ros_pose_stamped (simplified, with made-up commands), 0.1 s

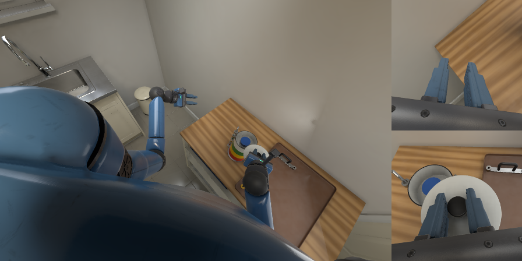R 416 -141 1150, 78 -12 -62, -16 -99 0, 29. L 602 265 1139, 60 -63 -50, -78 -32 -53, 26. Base. Camera 91 27 1754, 46 21 -86, 41 -91 0
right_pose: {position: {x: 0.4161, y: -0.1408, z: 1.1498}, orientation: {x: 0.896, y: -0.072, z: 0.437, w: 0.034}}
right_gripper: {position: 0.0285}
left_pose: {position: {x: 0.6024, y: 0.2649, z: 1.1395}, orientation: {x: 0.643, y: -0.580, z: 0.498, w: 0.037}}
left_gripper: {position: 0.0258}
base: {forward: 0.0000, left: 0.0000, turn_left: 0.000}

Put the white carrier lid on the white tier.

right_pose: {position: {x: 0.4538, y: -0.1104, z: 1.1725}, orientation: {x: 0.898, y: -0.037, z: 0.438, w: 0.017}}
right_gripper: {position: 0.0001}
left_pose: {position: {x: 0.6027, y: 0.2650, z: 1.1392}, orientation: {x: 0.643, y: -0.580, z: 0.498, w: 0.037}}
